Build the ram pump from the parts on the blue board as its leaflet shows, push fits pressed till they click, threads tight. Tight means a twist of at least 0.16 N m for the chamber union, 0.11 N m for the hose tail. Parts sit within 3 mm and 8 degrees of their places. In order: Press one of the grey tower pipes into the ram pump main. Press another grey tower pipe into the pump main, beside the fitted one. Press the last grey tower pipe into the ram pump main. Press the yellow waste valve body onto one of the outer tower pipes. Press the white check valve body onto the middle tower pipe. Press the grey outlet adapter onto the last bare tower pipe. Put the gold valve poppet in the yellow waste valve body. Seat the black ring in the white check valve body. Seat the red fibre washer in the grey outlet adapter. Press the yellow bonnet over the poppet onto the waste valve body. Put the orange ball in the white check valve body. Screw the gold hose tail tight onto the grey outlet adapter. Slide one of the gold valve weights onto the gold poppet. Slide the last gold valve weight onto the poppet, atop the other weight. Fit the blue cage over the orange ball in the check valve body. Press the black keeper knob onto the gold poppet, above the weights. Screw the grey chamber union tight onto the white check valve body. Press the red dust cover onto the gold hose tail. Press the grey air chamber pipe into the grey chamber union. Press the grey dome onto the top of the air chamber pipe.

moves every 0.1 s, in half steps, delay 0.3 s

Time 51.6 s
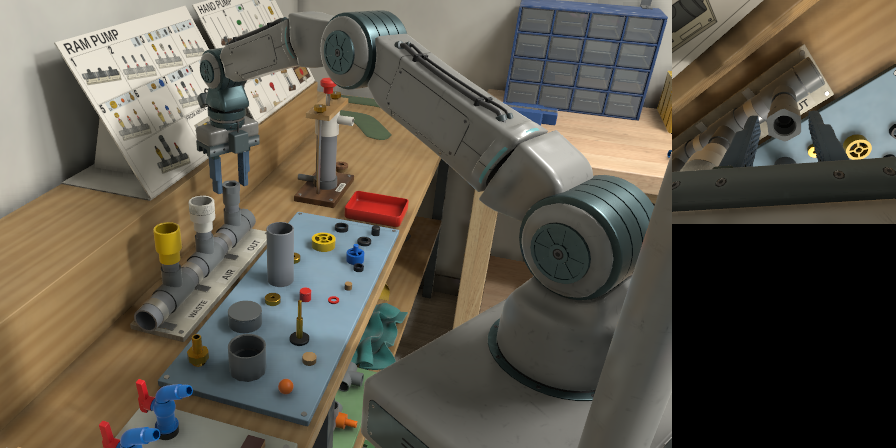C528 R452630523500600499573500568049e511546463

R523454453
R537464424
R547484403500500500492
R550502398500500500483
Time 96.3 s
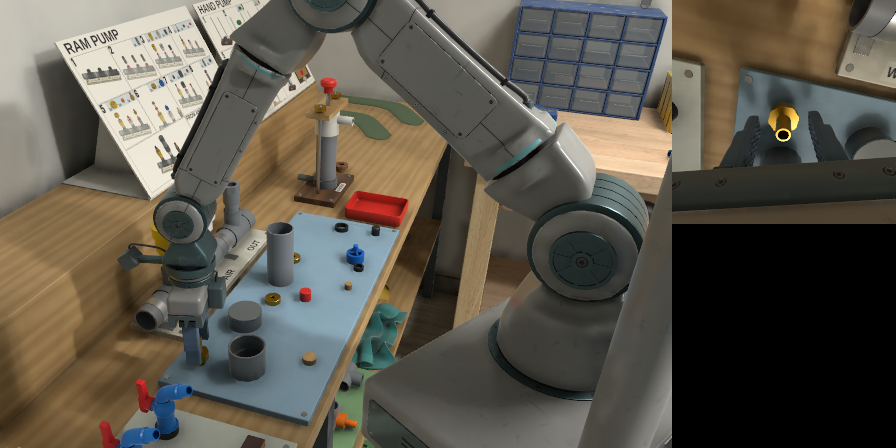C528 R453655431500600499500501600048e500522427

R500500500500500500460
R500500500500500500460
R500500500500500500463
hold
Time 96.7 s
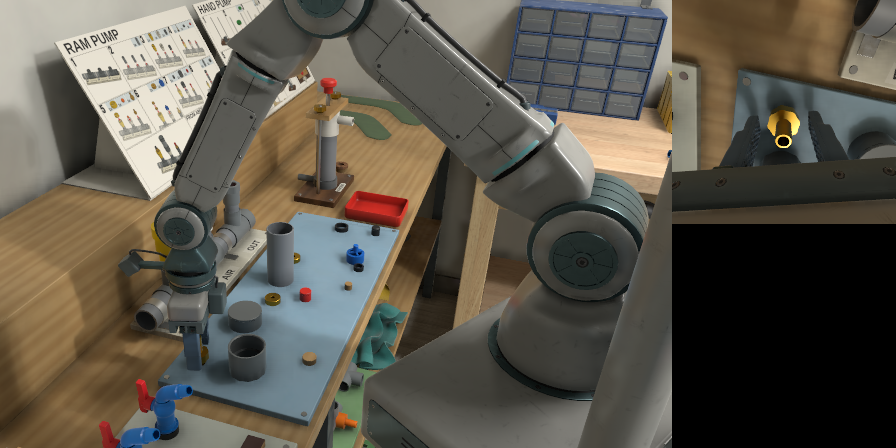C528 R453656431500600499500501600037e500522427

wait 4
R500474502500494500500
R499448504500486500500
R501416515500470500500
R501400527500458500500
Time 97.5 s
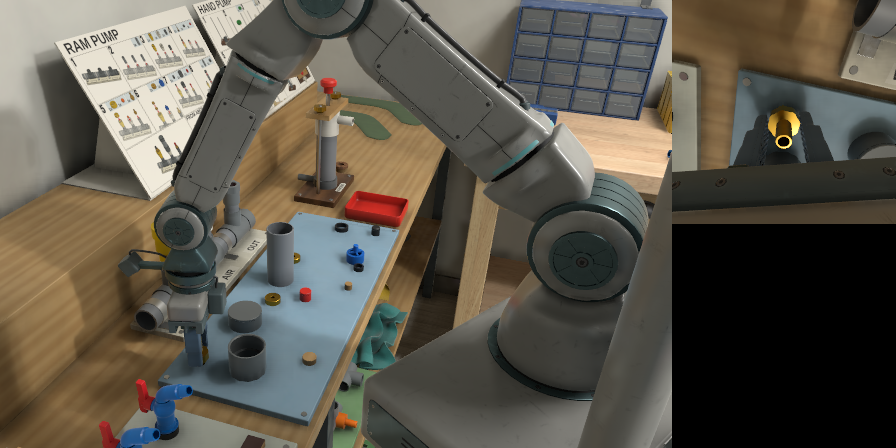C528 R453655431500600499499501600031e501521427

R499396549500450500500
R499406567500448500500
R502426586500448500500
R499442600500448500500
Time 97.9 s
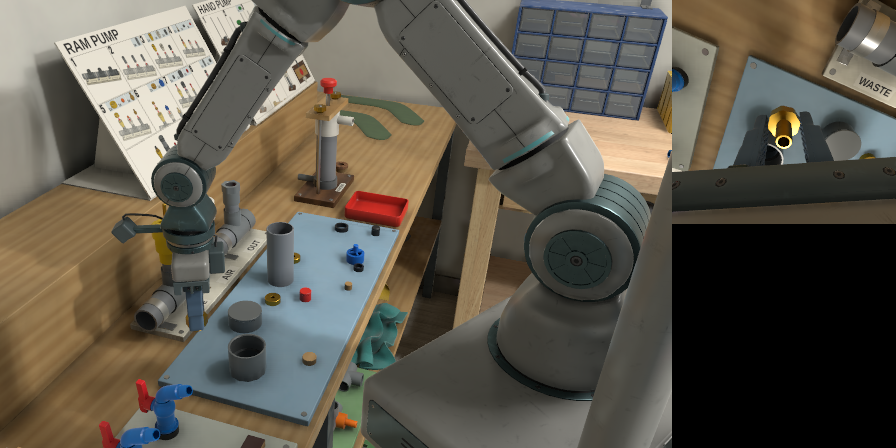C528 R453636436500600500473500596031e512512431

R500458610500448500500
R499468614500448500500
R500472616500448500500
R500472616500448500500e525534564
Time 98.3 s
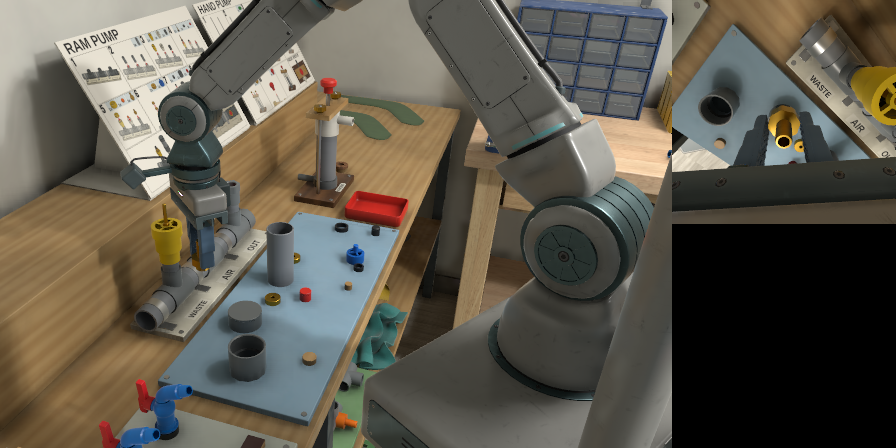C528 R452623455500600499440501580031e521511441

R501472614502448500500
R501474614502448500500
R501472614500448500500
R500474616500448500500
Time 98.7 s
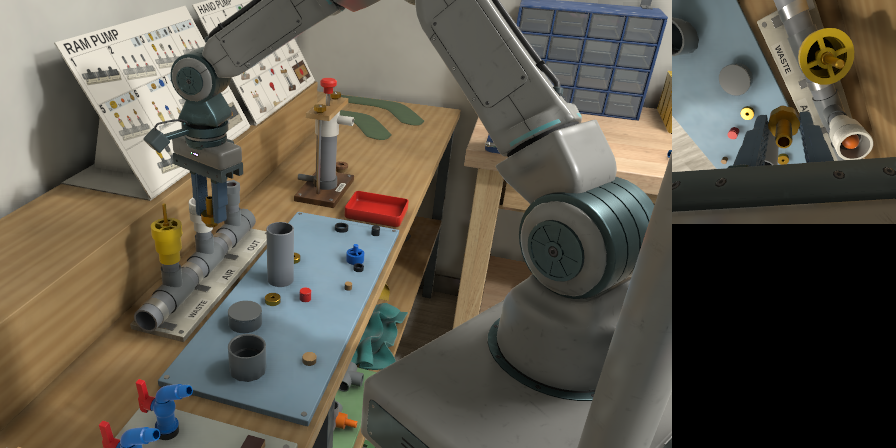C528 R452618479500600499415501553031e526517454

R500474616500448500500
R499480614502448500500
R500498610502448500500
R499518602500450500500
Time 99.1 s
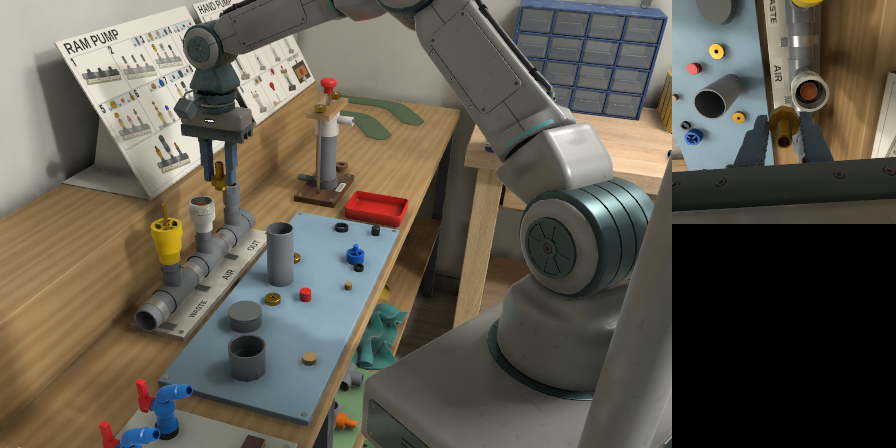C528 R452612502500600499402501519031e527528464

R499536569500462500500
R500542535502474500500
R500528510
hold
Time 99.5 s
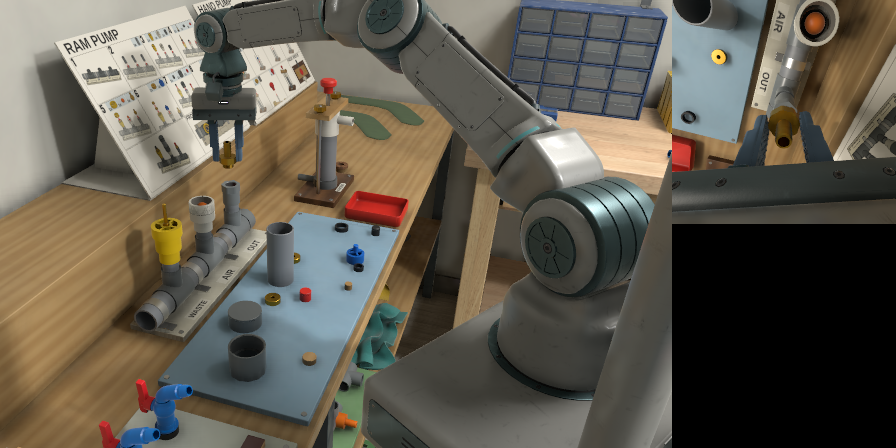C528 R451615522501600499401501486031e522544470

hold
hold
R502514498
R502528498
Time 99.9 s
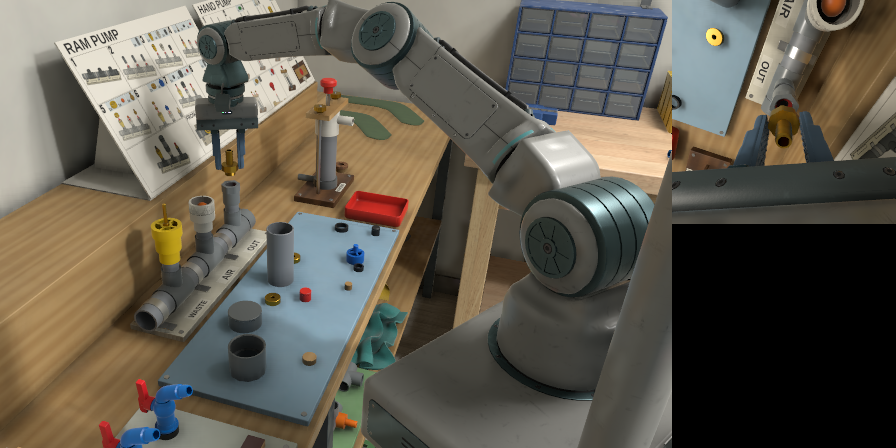C528 R451619523500600500402500481031e522546471

R502534500
R500526500500504500500
R500514500500530502500
R502508500500562500500
R502502500500592500500
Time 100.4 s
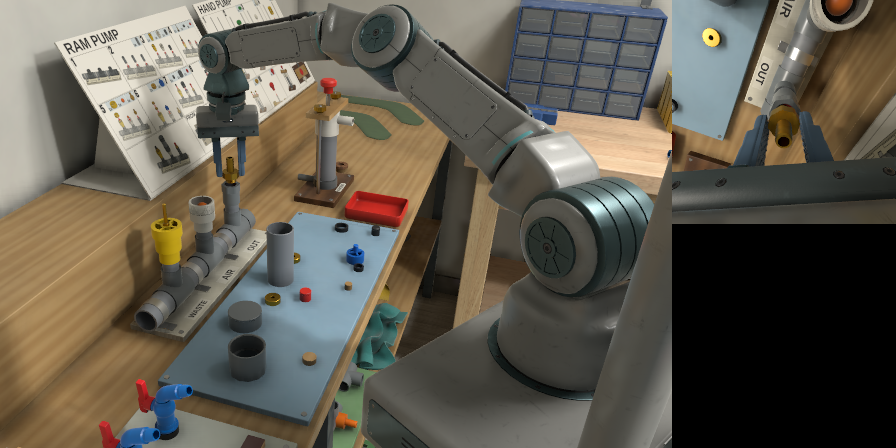C528 R452624523501600500402501481031e522548472

R502502500500610500500
R502502500500618500500
R502502500500620500500
R500502500500620500500
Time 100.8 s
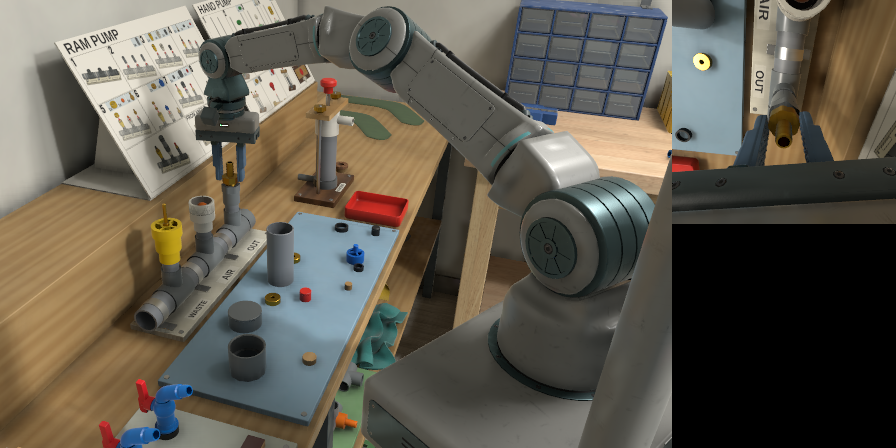C528 R452625523500600500404500527031e520547471

R500502500500620500500
R500502500500620500500e491496492
R502502500500618498500
R502502500500618498500
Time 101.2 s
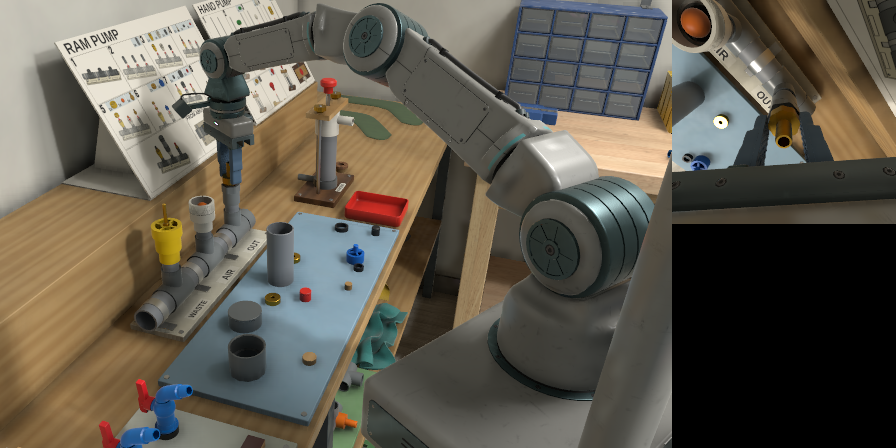C528 R452625523500600499456500590031e518546468

R502502502500620500500
R502502502500620500500
R502502502500620498500
R502502502500618498500
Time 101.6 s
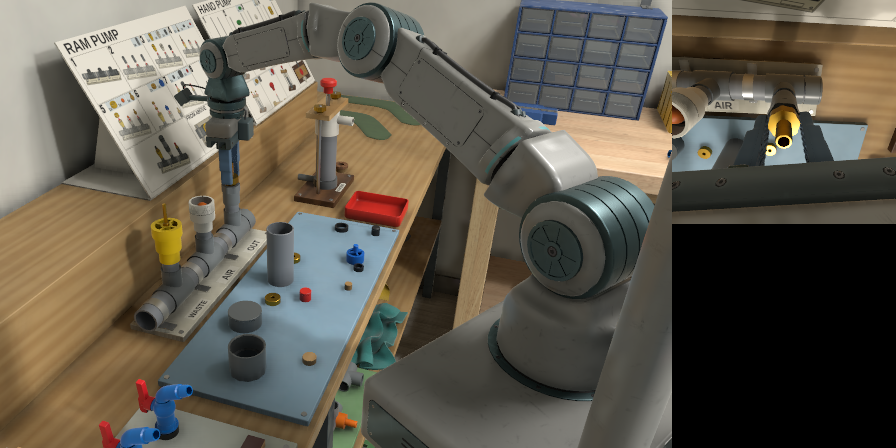C528 R452625523500600499537501593031e516545466

R502502502500618498500
R502502502500620498500
R502502502500620498500
R502502500500620498500
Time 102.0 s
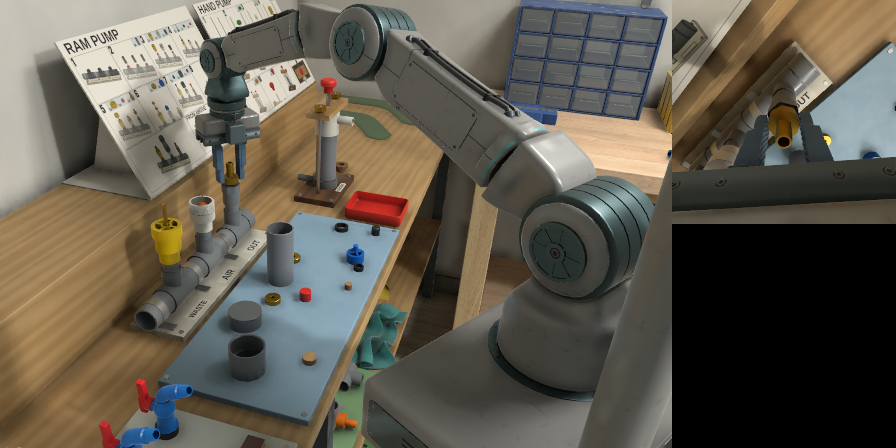C528 R452625523500600499594501535031e513544464

R502502500500618498500
R502502500500618498500
R502502500500616498500
R502502500500604498500
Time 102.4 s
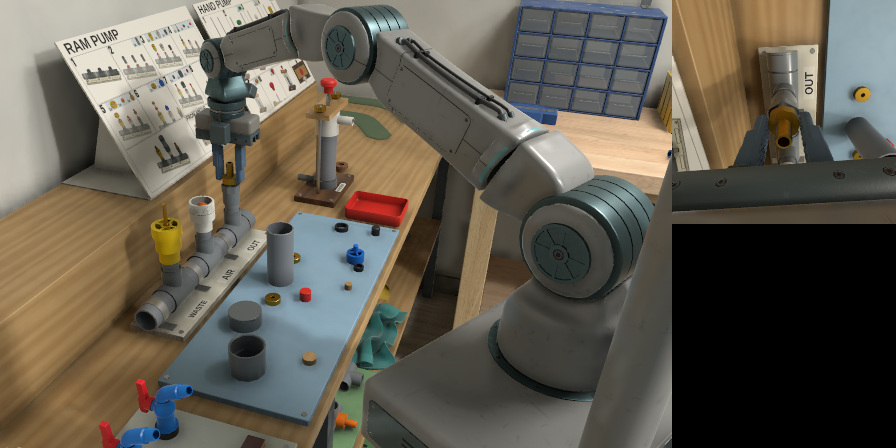C528 R452625523500600499593500463031e511544462

R502502500500586498500
R502502500500552498500
hold
hold
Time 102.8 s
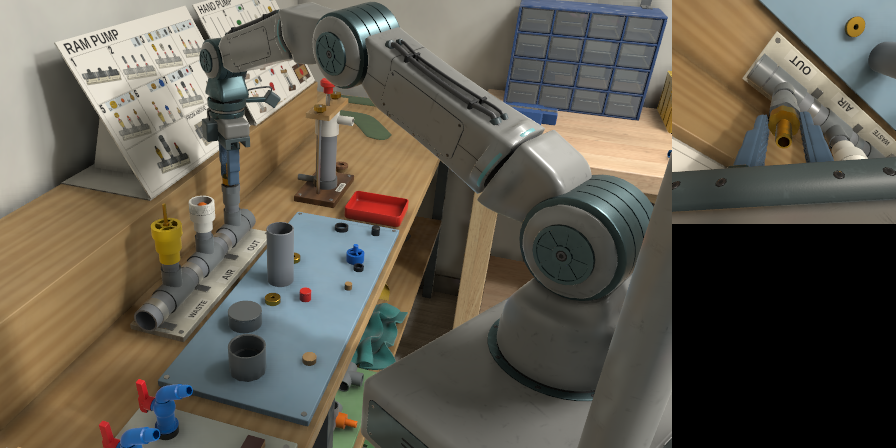C528 R451625523500600500532500405031e507544458

R502502500500500500500
hold
hold
R502504500498498498513
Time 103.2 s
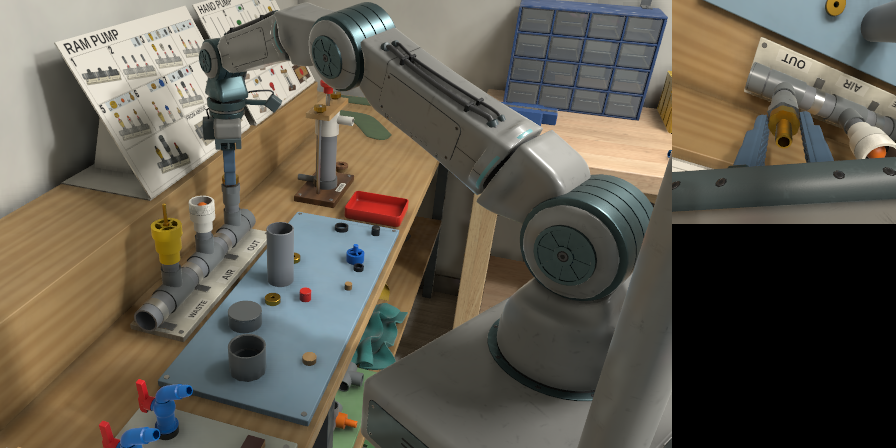C528 R452625523500600500517500401031e507544458

hold
hold
hold
R500498498500476500500
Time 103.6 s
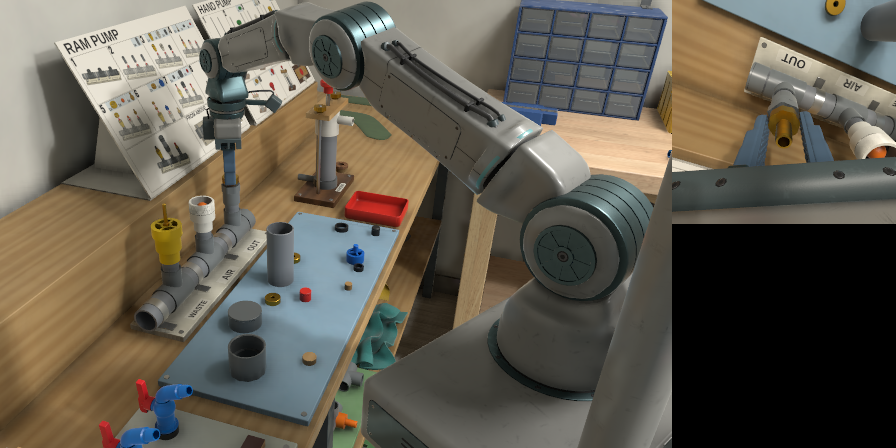C528 R452625523500600500517499401043e507545458

R500498500500434502500
R500498500500402502500e517494516
R500498500500390500500
R500498500500388500500
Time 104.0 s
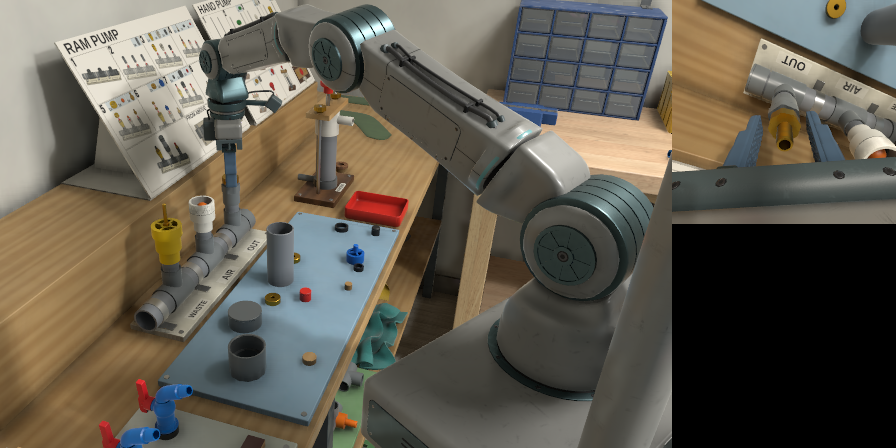C528 R452625523501600499528499404044e508544459

R500500500500388500500
R500500500500388500500
R500498500500388500500
R500498500500388500500
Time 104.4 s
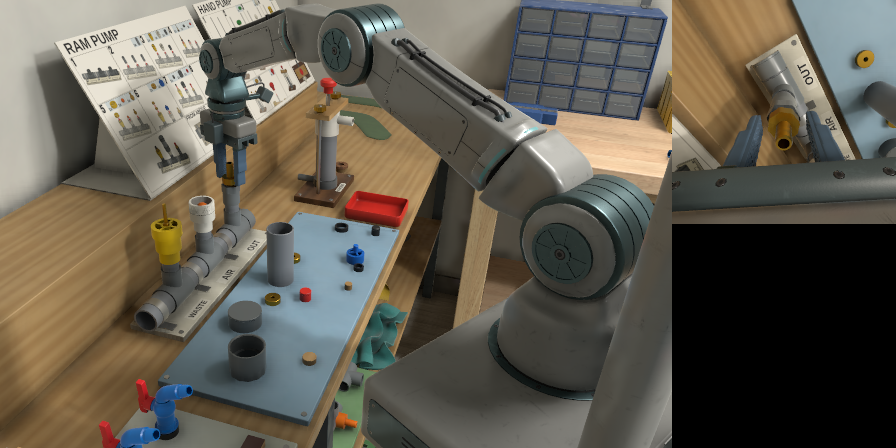C528 R452625523500600499587499450044e511544462

R502500500500388500500
R502500502500388500500
R500500500500388500500
R500498500500388500500
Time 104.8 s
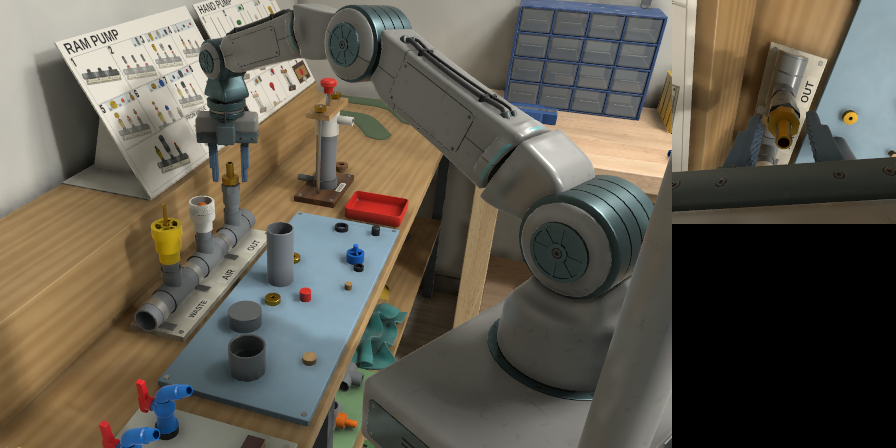C528 R452625523500600500597500526044e513544464

R500498500498388500500
R500498500498388500500
R502502500500388500500
R502500500500388500500
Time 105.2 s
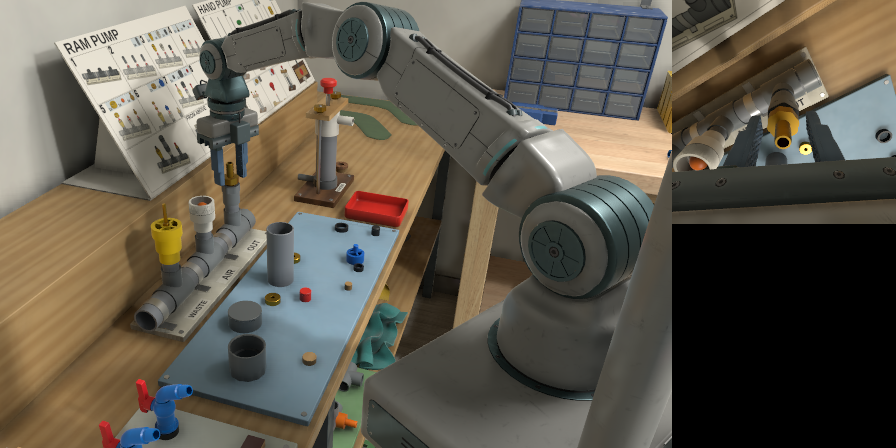C528 R452625523500600500550500587044e516545466

R500498500500388500500
R500500502500388500500
R500500500500388500500e516508513
R502500500500388500500
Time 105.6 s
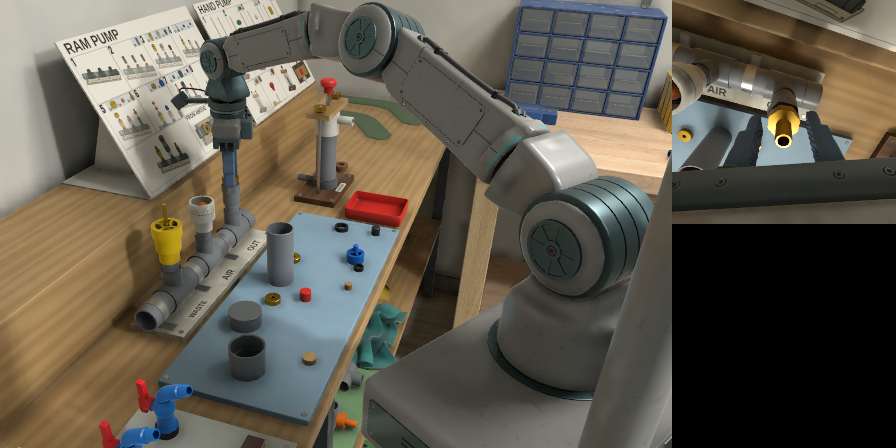C528 R452625523500600499474501597044e518546468

R500500500500388500500
R500500500500388500500
R500498500500388500500
R500498500500410500500
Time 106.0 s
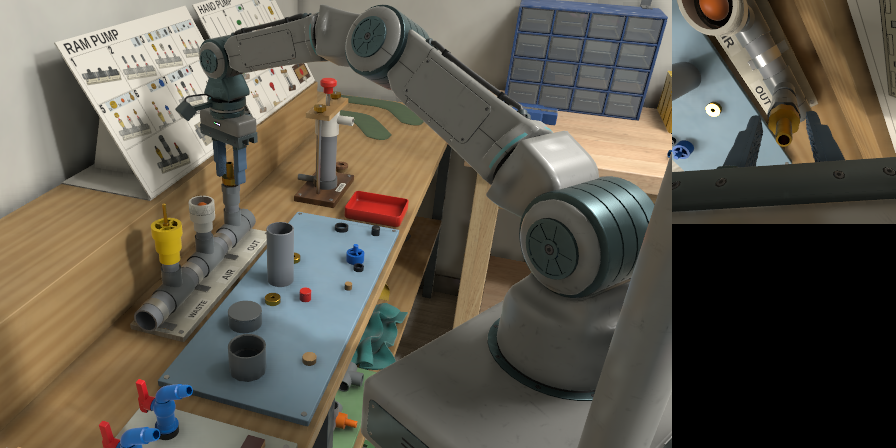C528 R452625523500600500413501550044e520547471

R500500500500452500500
hold
hold
R500500500500502502460
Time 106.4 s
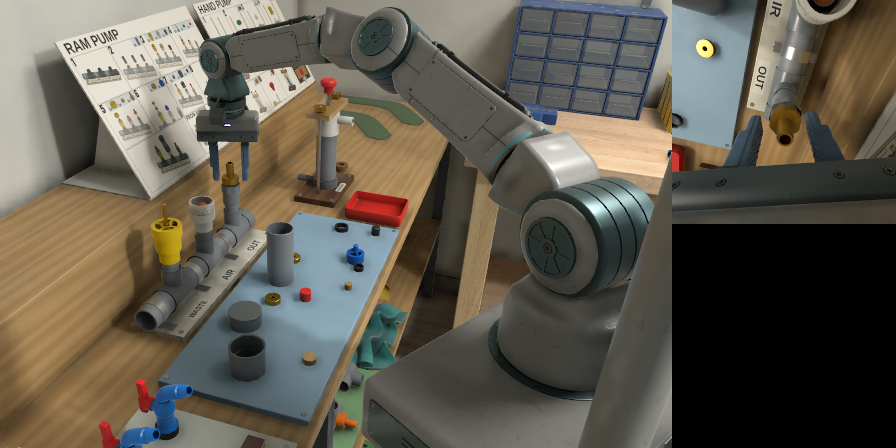C528 R452625523501600500401500484044e522548472

R500500500500502500460
R500500500500500500467
hold
hold
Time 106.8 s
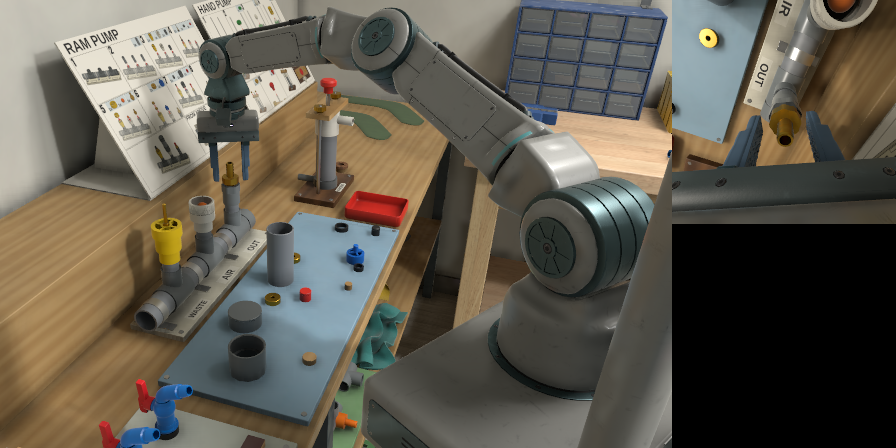C528 R451625523500600500402500482031e522548472

hold
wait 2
R502500500500532500500
R502500500500566500500
R502500500500596500500
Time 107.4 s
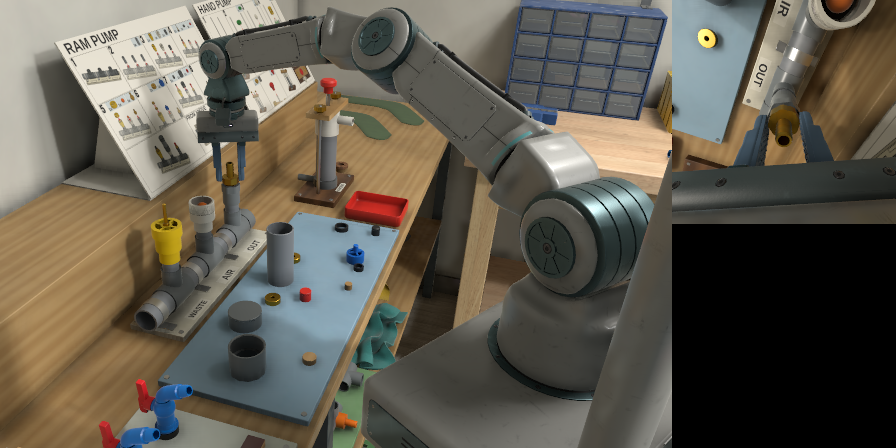C528 R451625523500600500402500482031e522548472

R502500500500610500500
R502500500500618500500
R500500500500618500500
R500500500500618500500
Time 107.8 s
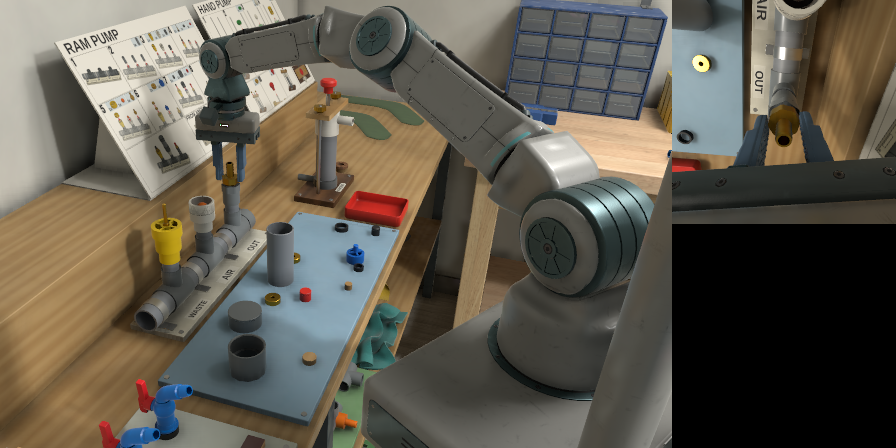C528 R452625523500600500405500530031e520547470

R500500500500618500500
R500500500500620500500e491496492
R500500500500620500500
R500500502500620500500
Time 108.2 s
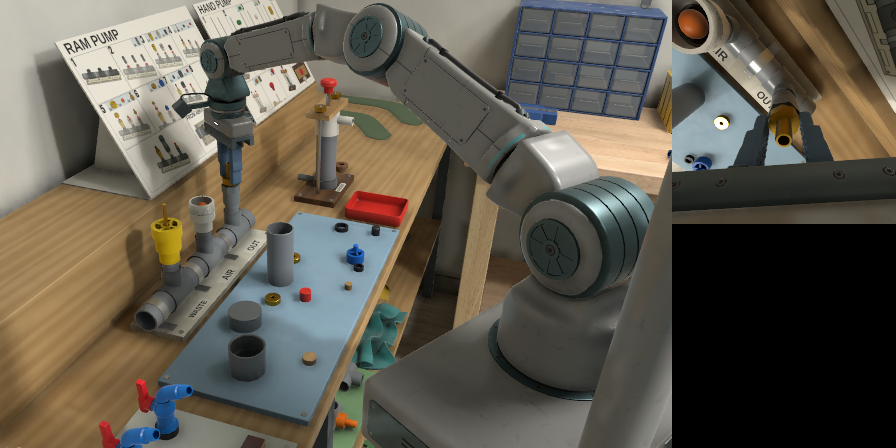C528 R452625523500600499458500591031e518545468

R500500502500618500500
R500500502500618500500
R500500502500618500500
R500500502500620498500
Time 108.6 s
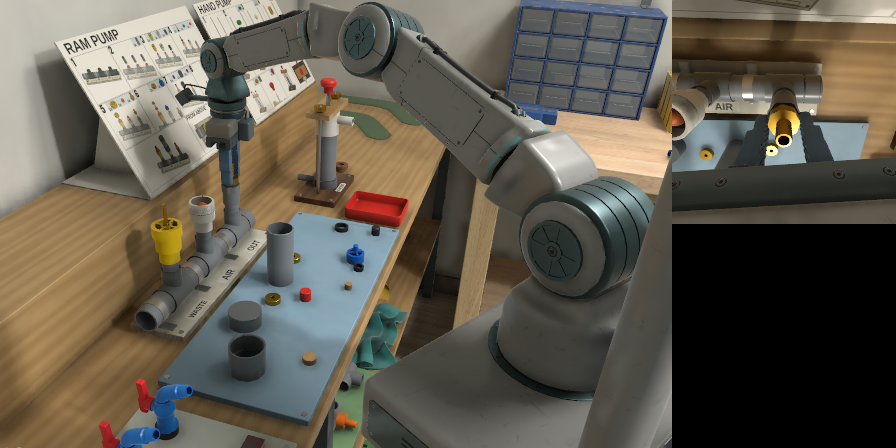C528 R452625523500600499539501592031e516545466

R500500502500620498500
R502500502500620500500
R502500502502618500500
R502500502502618498500
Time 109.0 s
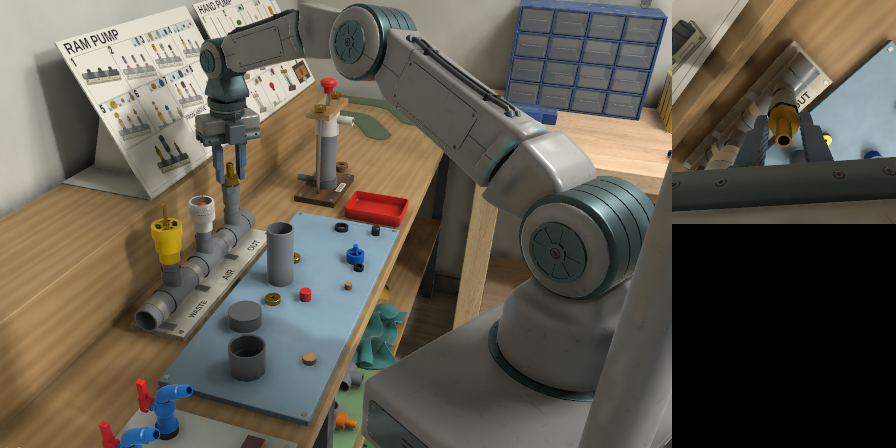C528 R452625523500600499594500533031e513544463

R502500502500620498500
R502500502500620498500
R502500502500616498500
R502500500500604498500
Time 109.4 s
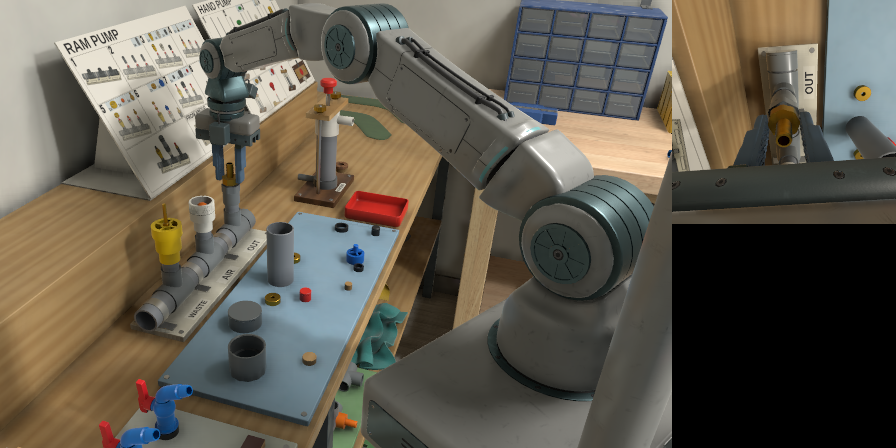C528 R451625523500600499588500453031e510544461

R502500500500586498500
R504500501500552500500
hold
hold
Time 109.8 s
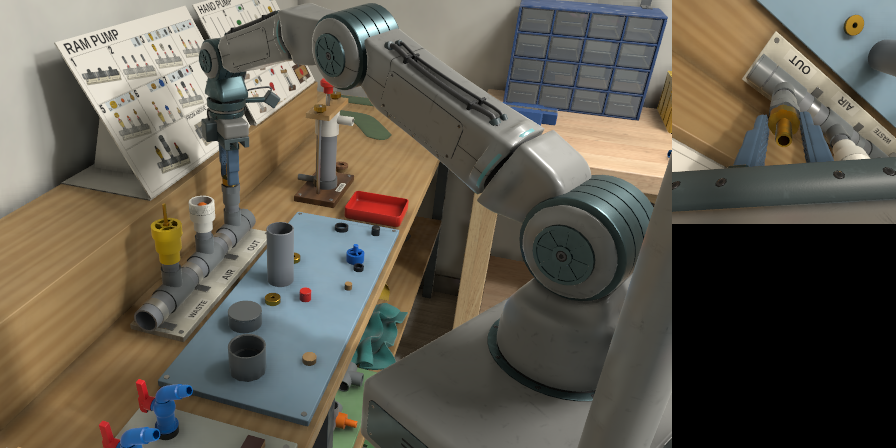C528 R451625523500600500530500405031e507544458

hold
R504500501500500498513
hold
hold
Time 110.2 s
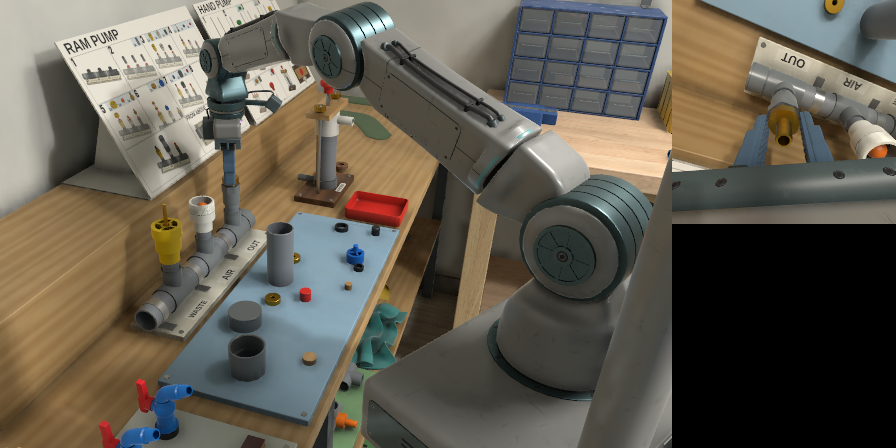C528 R451625523499600500515500401031e507544458

hold
R498500500500482500500
R500500500500452500500e510498510
R500500500498420500500
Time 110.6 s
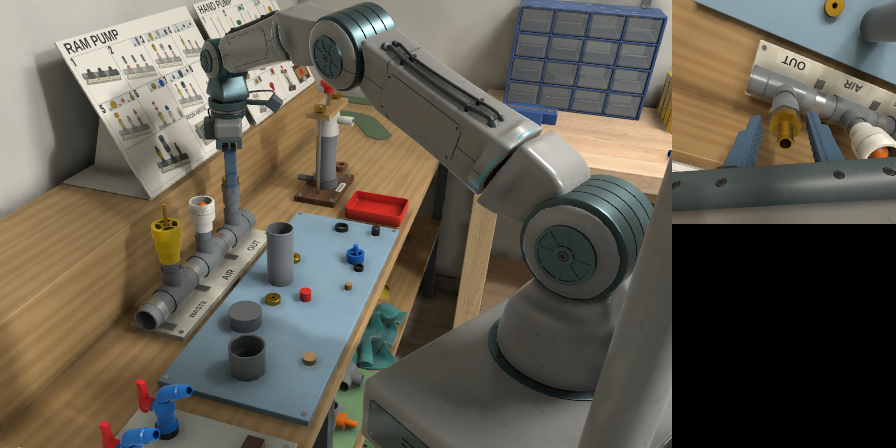C528 R452625523500600500515500401044e507544458

R500500500498398500500
R500500500500386500500
R500500500500382502500
R502498500500382500500
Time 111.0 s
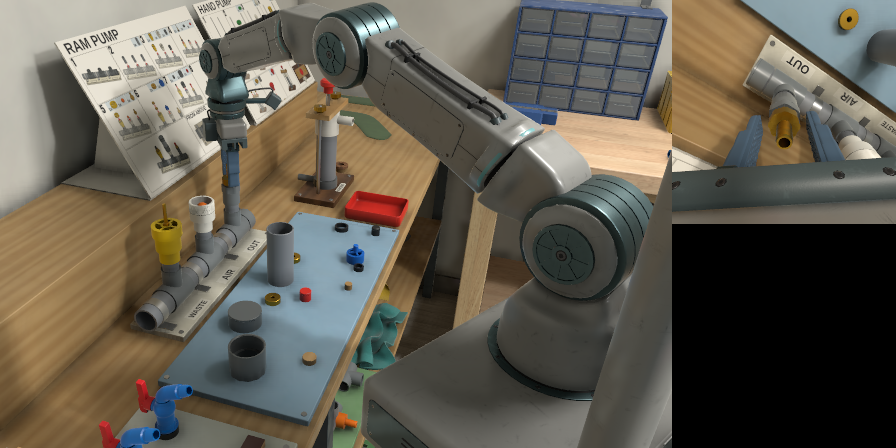C528 R452625523500600499551499414044e509544460

R500500500500382500500
R500500500500382500500
R500500500498380500500
R502500500500380500500
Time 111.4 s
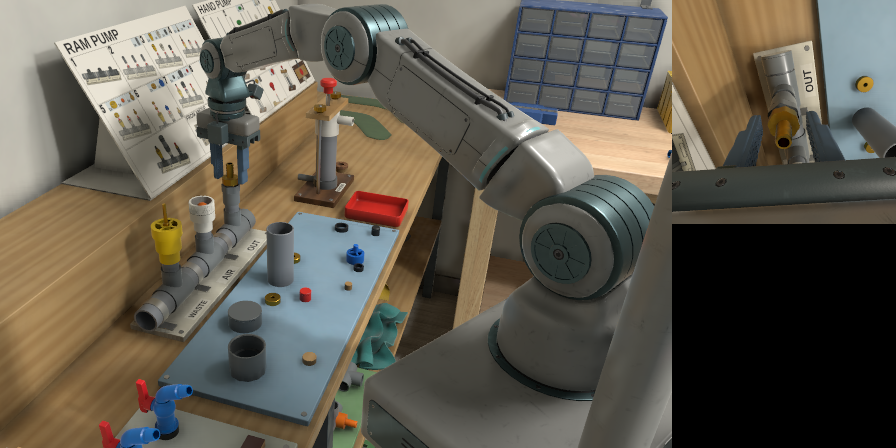C528 R452625523500600500598500479044e512544462

R500500500500382500500
R500498498500382500500
R500500500500382500500
R500502500500380500500
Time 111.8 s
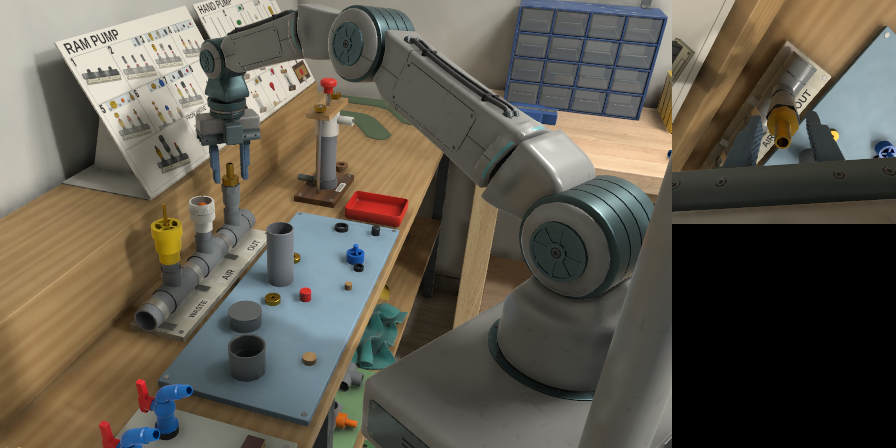C528 R452625523500600500581500559044e514544465

R502500500500380500500
R500500500500380500500
R500500500500382500500
R500500500500382500500
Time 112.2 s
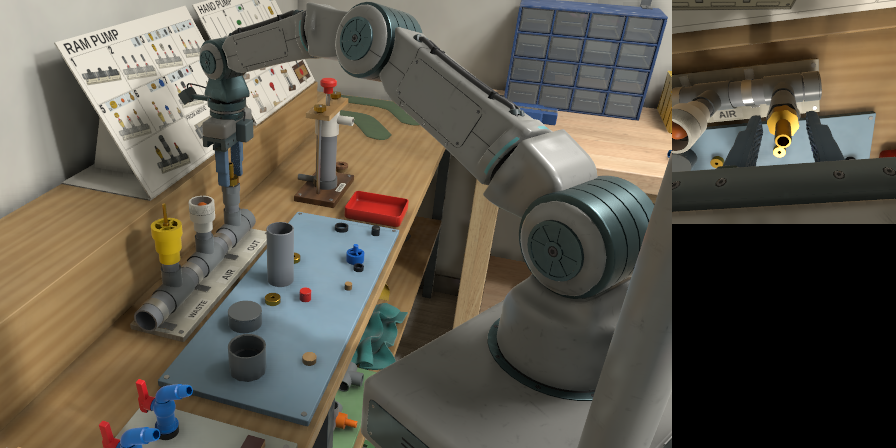C528 R452625523500600500511500599044e517545467

R500498500500382500500e515510515
R502500500500382500500
R500500502500382500500
R500500500500388500500
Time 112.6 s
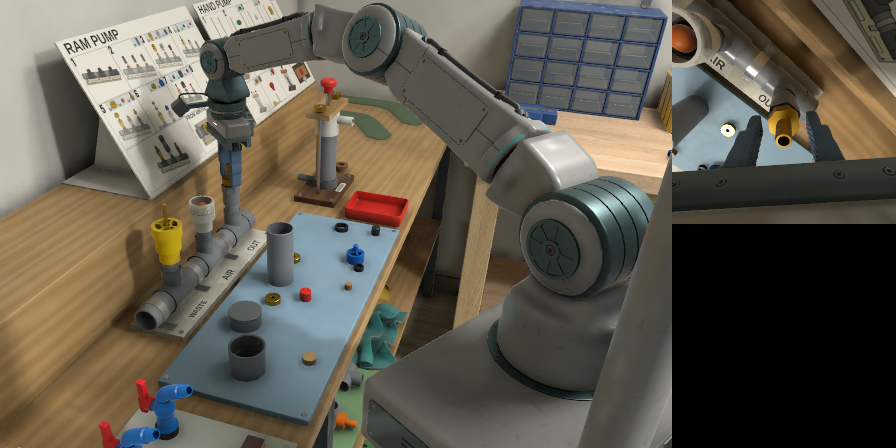C528 R452625523500600500434500575044e519546470

R500500500500402500500
R502500500500432500500
R500500500500466500500
hold
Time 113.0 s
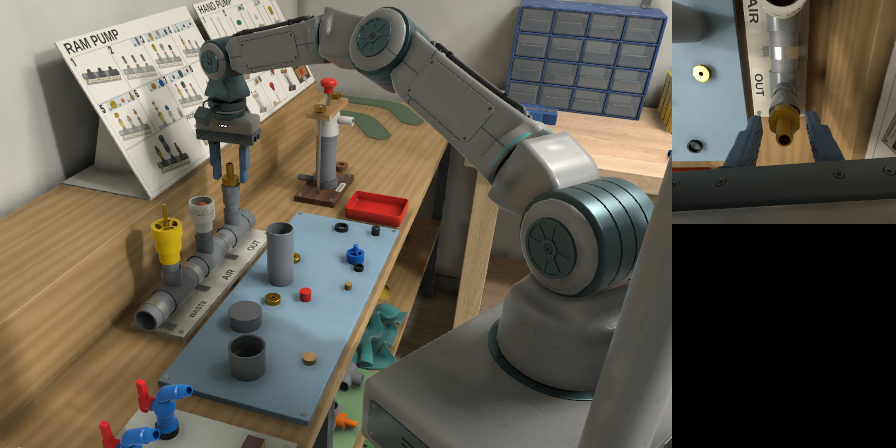C528 R452625523500600500401500514044e521548471

hold
R500500500500502500460
R502500500500502500460
R500500500500500500460
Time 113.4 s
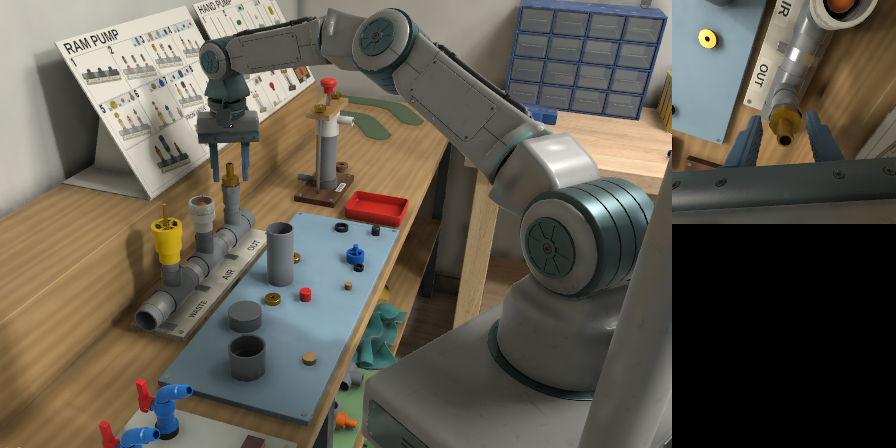C528 R452625523500600500402500482044e522549472

R502500500500500500490
R502500500500500500490
R502500500500500500490
hold
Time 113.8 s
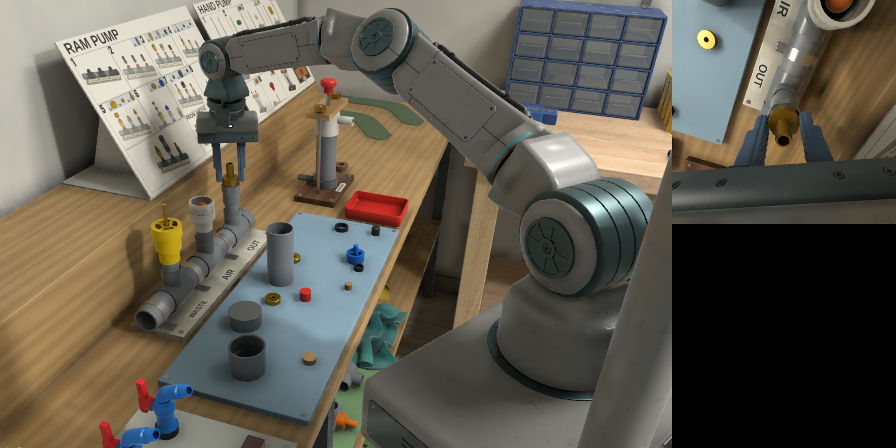C528 R451625523500600500402500483031e522549472

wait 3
R502500500500532500500
R502500500500566500500
R502500500500596500500
R502500500500610500500
R502500500500618500500
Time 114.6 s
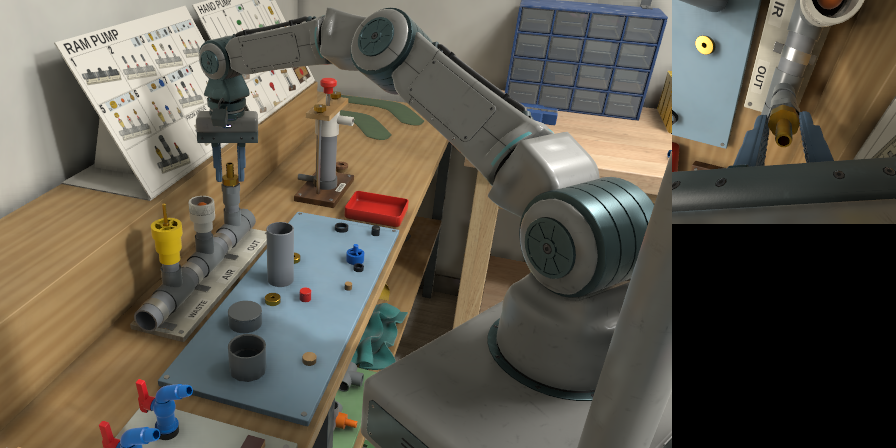C528 R452625523500600500400500503031e521548472

R502500500500620500500
R502500500500620500500
R500500500500618498500
R500500500500618498500e491498492
